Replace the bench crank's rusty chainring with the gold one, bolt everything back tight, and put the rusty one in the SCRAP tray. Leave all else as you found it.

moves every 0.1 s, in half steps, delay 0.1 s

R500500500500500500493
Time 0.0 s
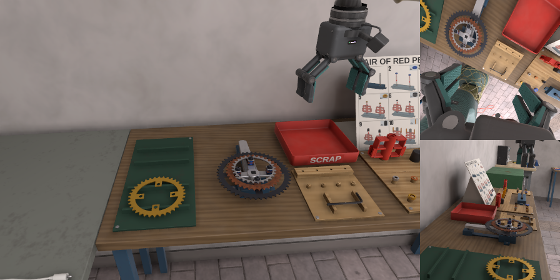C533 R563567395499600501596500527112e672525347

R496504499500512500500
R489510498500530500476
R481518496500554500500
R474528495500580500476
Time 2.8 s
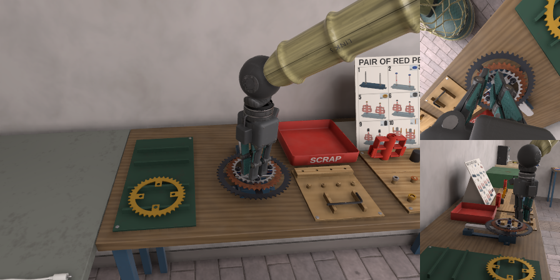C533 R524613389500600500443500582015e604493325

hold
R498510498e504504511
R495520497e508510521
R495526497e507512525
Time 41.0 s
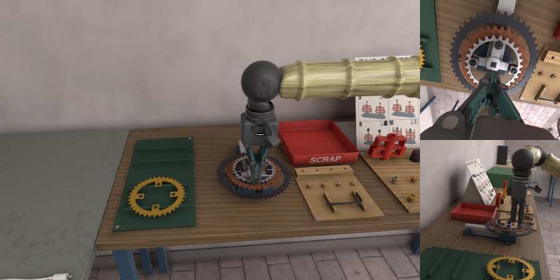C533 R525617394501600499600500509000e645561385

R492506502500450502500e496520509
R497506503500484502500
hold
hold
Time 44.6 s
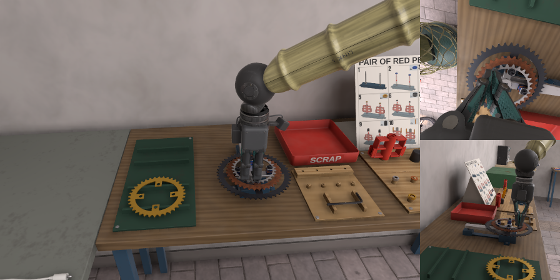C533 R522617390500600500501500600000e615502341

R502506489500414502500
R505506487498388502500
R507506486496384501500
R510506488498382500500
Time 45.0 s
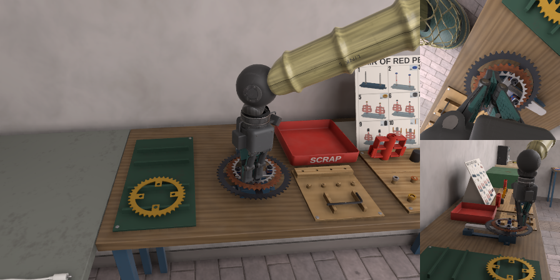C533 R523617389500600501450500587000e623508348

R510506492497382503500
R513506495496382501500
R514506499496382501500
R513506501496384501500
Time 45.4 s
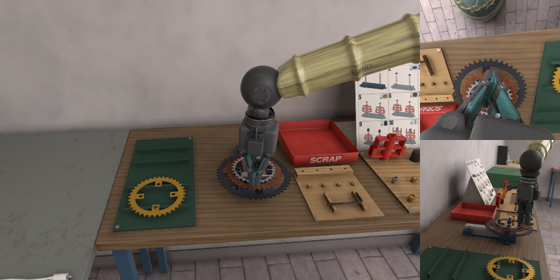C533 R525617387501600501402501518000e635520360

R513506505497386503500
R512506510498390502500
R511506512498392500500
R507506513498392500500
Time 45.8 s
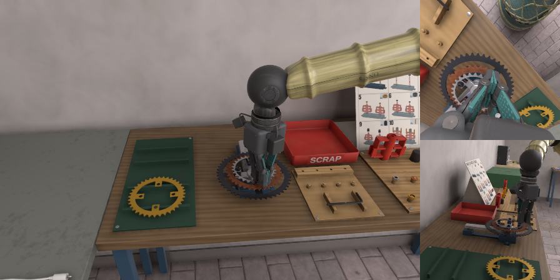C533 R528617387500600500421500439000e643533368

R503506514498392500500
R501506514500394500500
R499506515500394500500
R497506517498392500500
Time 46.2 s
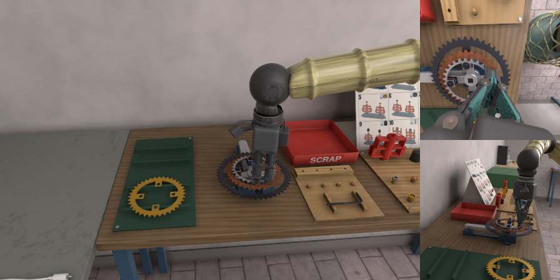C533 R529617390500600500487500401000e647543374

R493506516498394500500
R491506514500394502500
R490506510500394502500e495548526
R490506508500394500500
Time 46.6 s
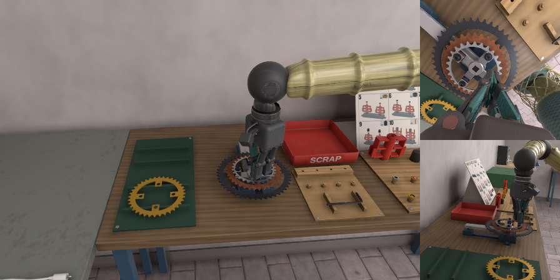C533 R528617393500600500561500421000e647552379

R488506509500394500500
R485506507500394502500
R484506503500394502500
R485506499500392502500
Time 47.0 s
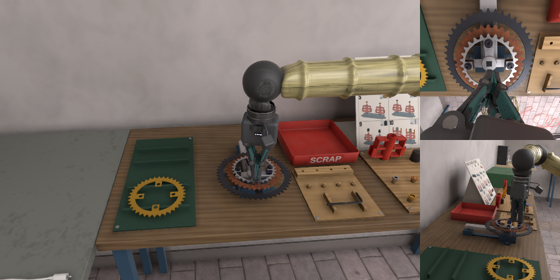C533 R526617394501600499599499488000e645560384

R485506499500406502500
R492506502500446502500
R497506503
hold
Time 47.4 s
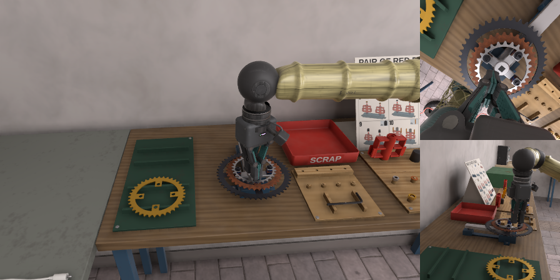C533 R524617393501600500588500548000e643564386

hold
R499504504500504500509
R501504504502516500500e504506501
R505504505502552502500
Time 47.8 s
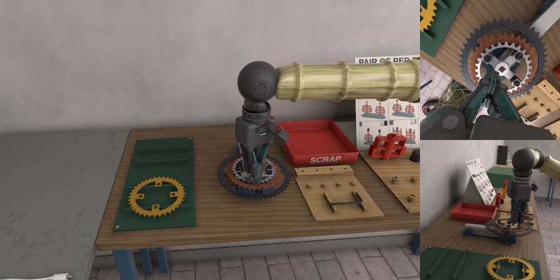C533 R524617393501600499588500547000e643564386

R514504507502590502500
R517504504502604500500
R514504499502604500500
R513502495502604500500
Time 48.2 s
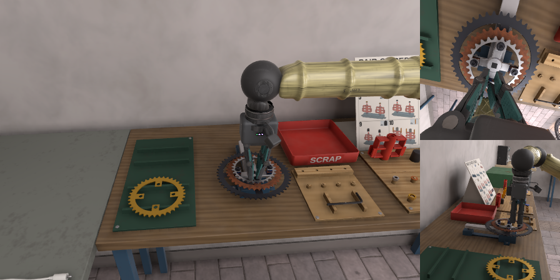C533 R526617394500600500600500493013e645560384

R512504491502604500500
R508502490502604500500e507470484
R508502490500604498500
R506502491500604500500
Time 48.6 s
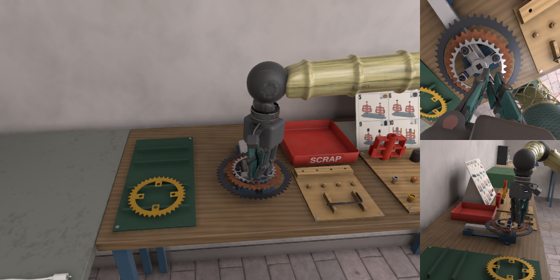C533 R528617393500600500565500424013e647553380

R503502487502604500500
R501502485502604498500
R498502488502604498500
R498500488502604498500
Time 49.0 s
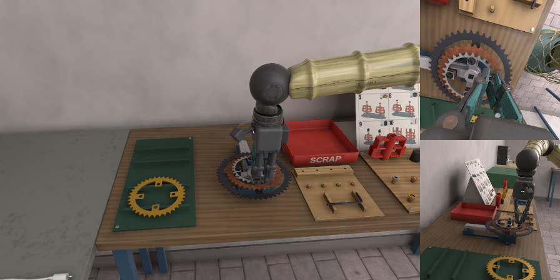C533 R529617390500600500492500400012e647544375

R496500489502606500500
R492502490502608500500e480456474
R488502490500608500500
R486500493500608500500
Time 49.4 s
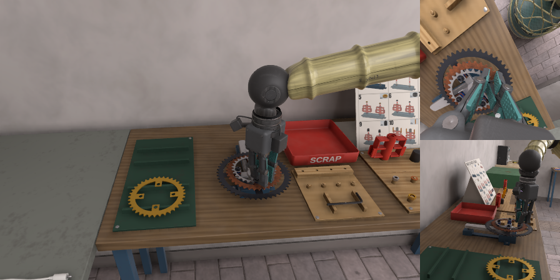C533 R528617388500600500423500436013e644533369

R487500495500610498500
R485502497502612498500
R486502501502614500500
R487502505502616500500
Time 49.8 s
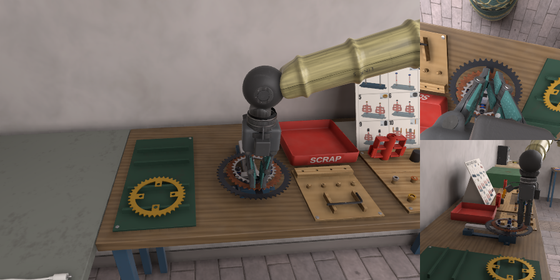C533 R525617387501600500401501514013e636522361

R488502509500614500500
R490502510502614500500
R493502514502614500500
R497502513502612498500
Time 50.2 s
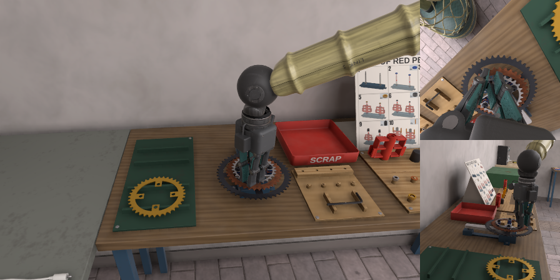C533 R522617388500600500446500584013e625510350

R498502511500580500500
R499502504500534500484
R500504500500504500500
R500504498500492500500
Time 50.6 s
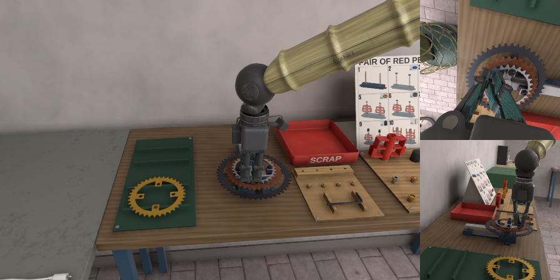C533 R522617390500600500502500600011e616503342

R501506494500458500500
R502506489500414500500
R505506487498390502500
R507506486498382502500
